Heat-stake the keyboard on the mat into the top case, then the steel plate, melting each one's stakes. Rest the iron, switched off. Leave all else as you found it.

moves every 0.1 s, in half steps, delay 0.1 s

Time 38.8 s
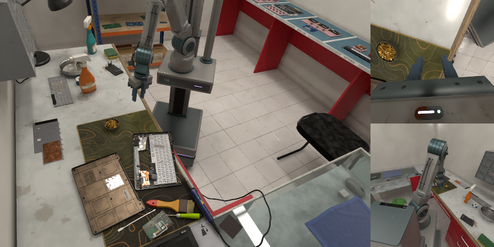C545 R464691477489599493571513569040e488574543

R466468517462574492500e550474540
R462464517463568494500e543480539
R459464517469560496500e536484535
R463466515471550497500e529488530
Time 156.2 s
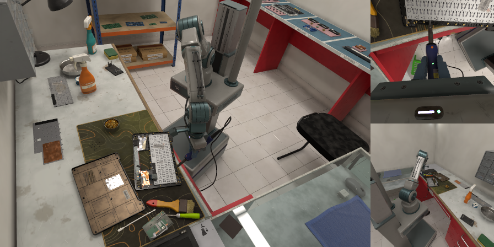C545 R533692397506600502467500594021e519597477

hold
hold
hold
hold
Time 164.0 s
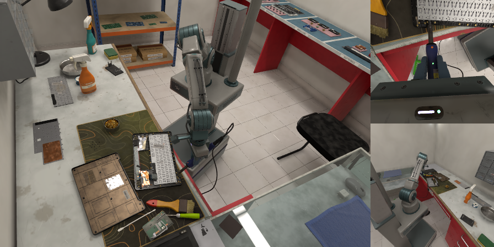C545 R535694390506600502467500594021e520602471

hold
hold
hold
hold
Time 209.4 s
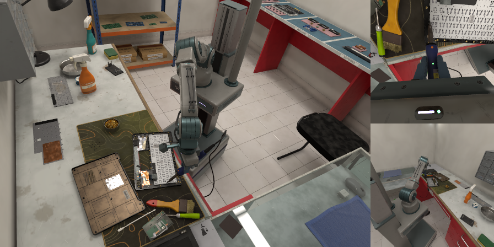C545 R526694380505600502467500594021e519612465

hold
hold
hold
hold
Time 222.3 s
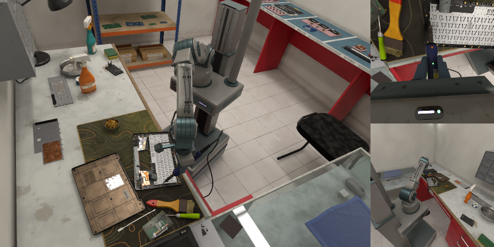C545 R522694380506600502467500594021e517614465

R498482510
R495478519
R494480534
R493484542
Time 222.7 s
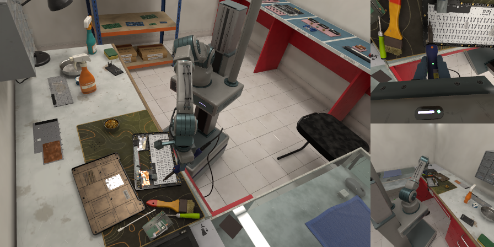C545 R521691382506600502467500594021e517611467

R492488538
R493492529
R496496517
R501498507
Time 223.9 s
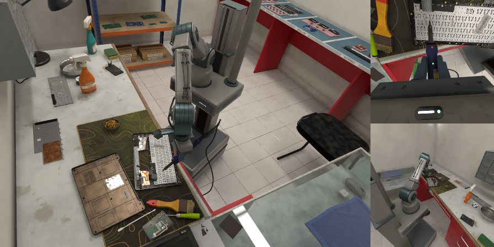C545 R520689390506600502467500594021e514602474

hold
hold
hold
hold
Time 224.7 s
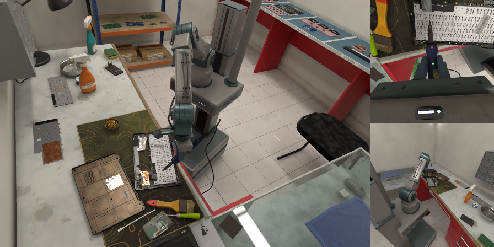C545 R519687390506600502467500594021e514601475

R444482551501506502500
R428486567501508502500
R424490571500506500500
R423492574502506499500
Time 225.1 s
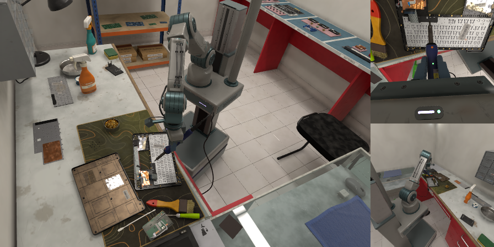C545 R507683402505600501471500596021e508593486

R423492574503508500500
R422492572501508502500
R422492572500508500500
R422490572500508500500
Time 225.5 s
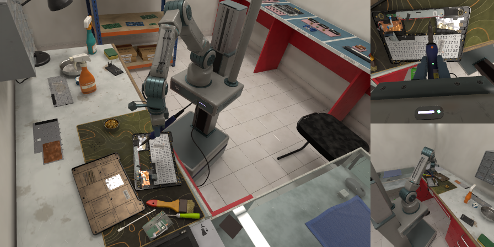C545 R492682415505600501476500597021e504588495

R422490572501508502500
R422492572501508502500
R422492572501508502500
R422492572501506502500
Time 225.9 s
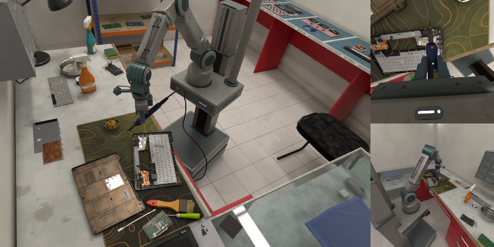C545 R475680431504600501482500598021e500583506

R427492568500506500500
R439502555500506500500
R455514540501506502500
R475526523
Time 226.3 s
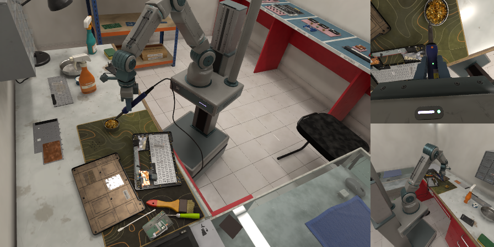C545 R459679446504600500486500599021e497581514

R492530509
R498524501
R500516500
R500508500
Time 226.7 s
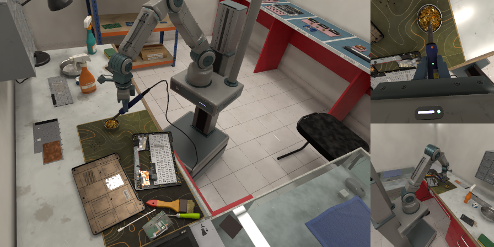C545 R456685448503600501488499599021e494583514

R500504500
R502502499
hold
hold
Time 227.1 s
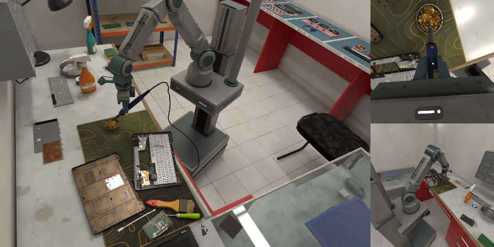C545 R456687448503600501488499599021e494583514

hold
R500500500499500498500
hold
hold
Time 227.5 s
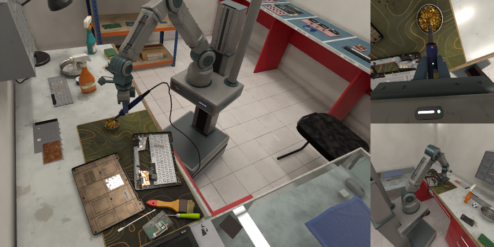C545 R456687448503600501488500599021e494583514

hold
hold
R502500496
R501500494
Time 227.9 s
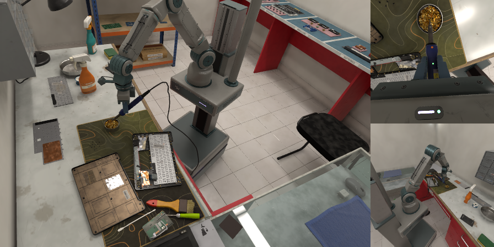C545 R456687448503600501488500599021e494583514

R500500503
R499500511
R501500504
R501500492
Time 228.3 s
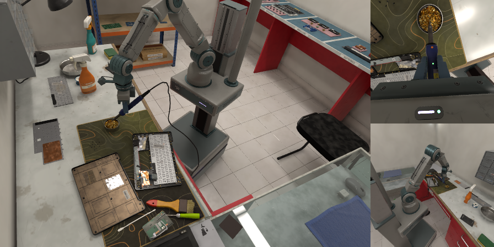C545 R456687449503600500488500599021e494583514

R500500497
R499500511
R501500504
R502500490
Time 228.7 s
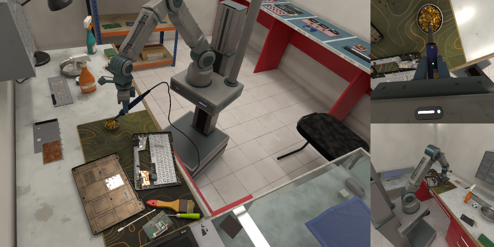C545 R456687449503600500488500599021e494583514

R501500494
R498500510
R499500506
R502500490
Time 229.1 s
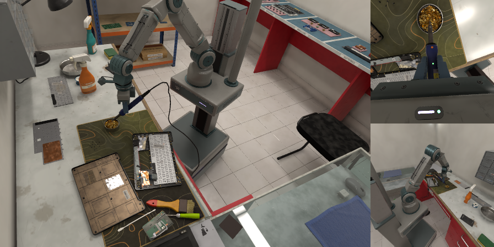C545 R456687449503600500488500599021e494583514

R502500496
R499500511
R498500510
R500500497
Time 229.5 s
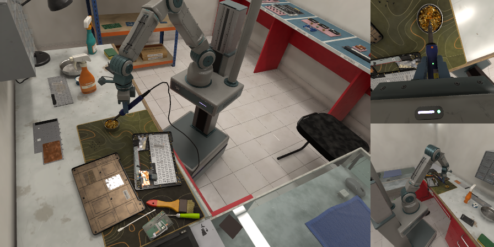C545 R456687449503600500488500599021e494583514

R502500493
hold
hold
R500492500
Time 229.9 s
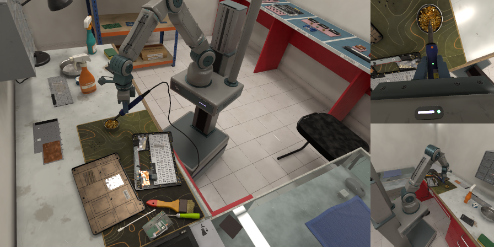C545 R456687449503600501488500599021e494583514

R502484499
R505472496
R511464488500498500500
R531472472502496499500
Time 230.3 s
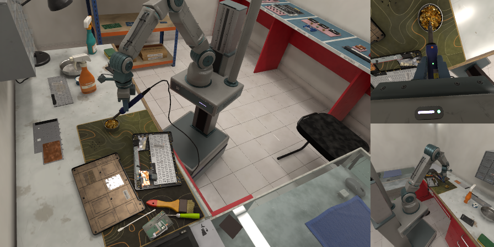C545 R457681447503600500487500599021e496582515

R551488455500496497500
R567500437500494497500
R578506428500494497500
R583508424502494499500
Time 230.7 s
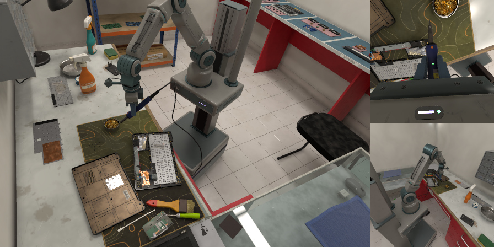C545 R468680437504600501484500599021e498582511

R583508424500492500500
R583510424499492498500
R583510424500494497500
R583510424500494497500
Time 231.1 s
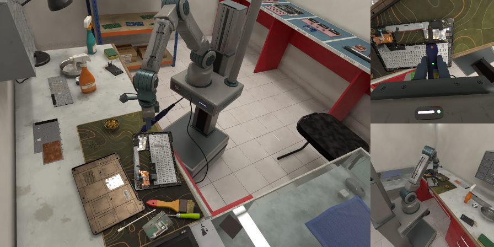C545 R489683418505600502478499598021e503588496

R583508424499492498500
R582508427499492498500
R583508424500494497500
R583508424500494497500
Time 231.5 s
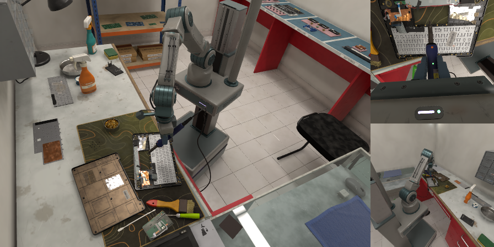C545 R505685404506600502474499596021e507593487

R583510424500492497500
R578508428499492498500
R572510433499494498500
R556512449500496497500
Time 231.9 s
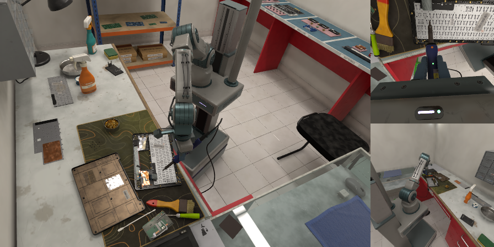C545 R524687386507600503468499595021e517606470

R539514465
R519516482499498498500
R506516495
R500512500
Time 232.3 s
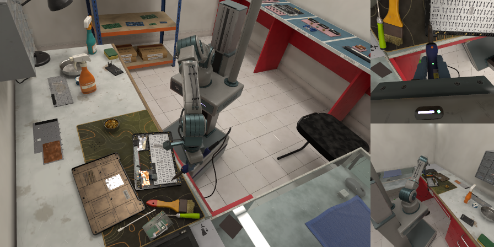C545 R530691381508600503467500594021e520612465

R498506501
hold
hold
hold
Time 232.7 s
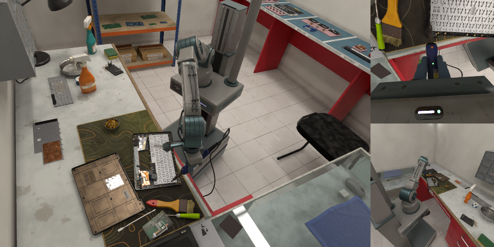C545 R529692381508600503467500594021e519612465

hold
hold
hold
hold
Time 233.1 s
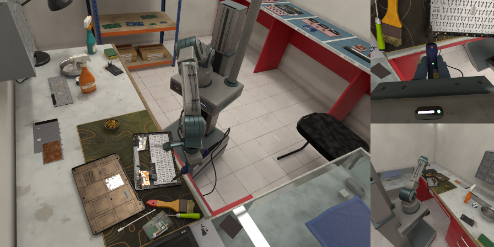C545 R529692381508600503467500594021e519612465

hold
hold
hold
hold
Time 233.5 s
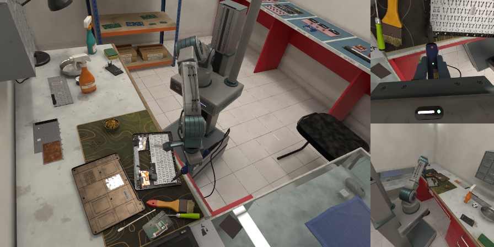C545 R529692381508600503467500594021e519612465

hold
hold
hold
hold
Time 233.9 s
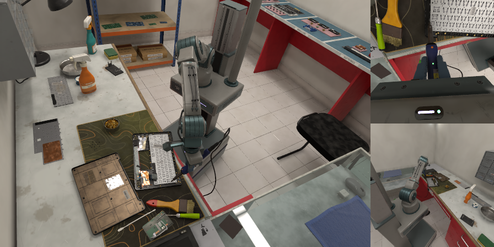C545 R529692381508600503467500594021e519612465

R500504500
R501508502
R501508502
R498504501
R498504501
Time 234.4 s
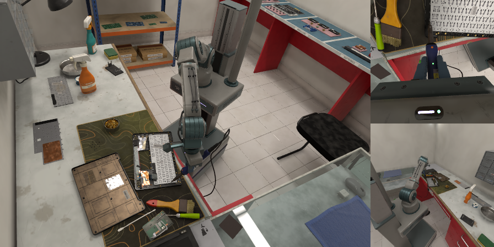C545 R530693381508600503467500594021e519612465

hold
hold
R500500500
hold
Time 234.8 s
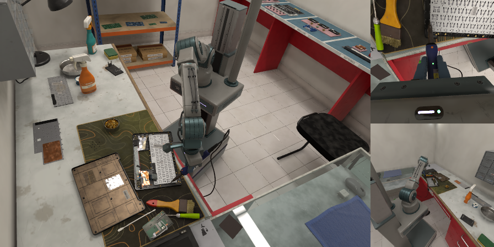C545 R529694381507600503467500594021e519612465

hold
hold
hold
hold
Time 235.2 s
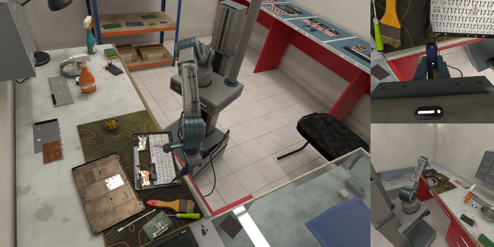C545 R529694381507600503467500594021e519613465

hold
hold
R500500500
hold
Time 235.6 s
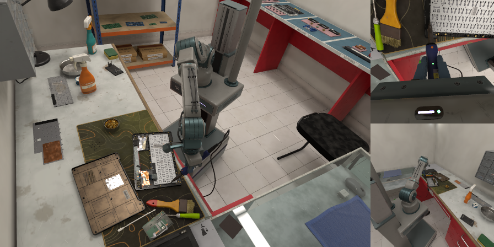C545 R529694381508600503467500594021e519613465

hold
hold
R500496503
R498492501
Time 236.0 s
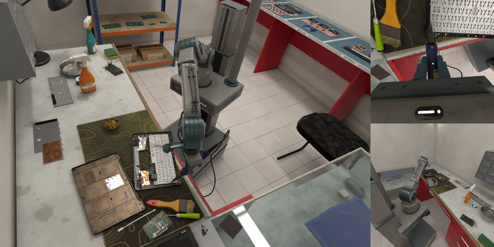C545 R529694381507600503467500594021e519612465

R485490497
R472496494
R476502496
R492506499
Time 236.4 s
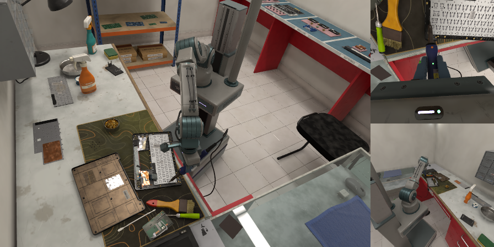C545 R526693380508600503467500594021e518614465

R500504500
R500502500
hold
R500500500
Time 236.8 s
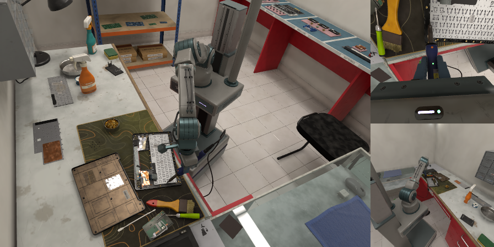C545 R525694380508600503467500594021e518614465

hold
hold
hold
hold
